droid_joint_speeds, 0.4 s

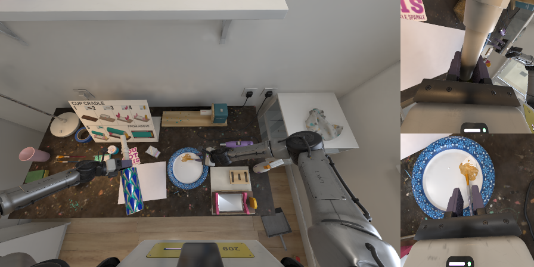R joints 60 25 -122 94 3 -7 -127, 369 7 80, 8 74 -67, 99 -11 0, 21. L joints 42 80 -99 103 -21 23 -32, 320 380 147, 26 -69 -68, 23 -64 74, 26. Torso joints 582. Base. Head 0 69. Camera 216 0 865, 36 0 -93, 0 -100 0

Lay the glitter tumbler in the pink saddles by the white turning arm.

[0.00, 0.00, 0.00, 0.00, 0.00, 0.00, 0.00, 0.77, -0.16, -0.06, 0.04, 0.76, 0.00, -1.21, 0.36, 1.00, 0.000, 0.000, 0.000, 0.000, 0.00, 0.00]
